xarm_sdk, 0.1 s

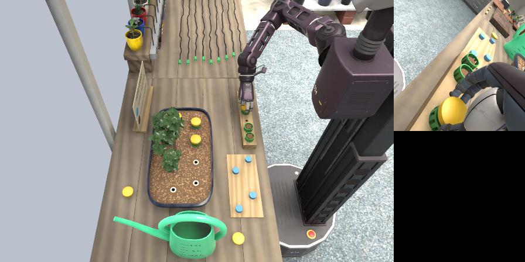R 309 -182 76, 0 0 -100, 0 100 0, 34, tips 13 15 105, 21 60 105, 5 63 105, -9 36 47, -18 35 43. Base. Camera 533 683 1060, 0 -60 -80, -100 1 -1
arm.set_servo_cartesian([309.0, -181.6, 76.4, 179.7, -0.1, 179.7])
arm.set_gripper_position(361)
arm.move_thumb(12.9, 14.7, 104.6)
arm.move_index(20.6, 60.5, 105.0)
arm.move_middle(4.7, 62.6, 105.2)
arm.move_ring(-8.6, 35.7, 47.0)
arm.move_little(-18.2, 34.8, 42.6)
base.move(0.0, 0.0, 0.0)

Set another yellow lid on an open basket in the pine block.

arm.set_servo_cartesian([309.3, -181.6, 70.1, 179.7, 0.0, 179.7])
arm.set_gripper_position(205)
arm.move_thumb(13.9, 27.7, 101.6)
arm.move_index(19.6, 55.4, 104.0)
arm.move_middle(4.7, 56.6, 103.2)
arm.move_ring(-8.7, 35.9, 46.8)
arm.move_little(-17.9, 34.8, 42.6)
base.move(0.0, 0.1, 0.0)
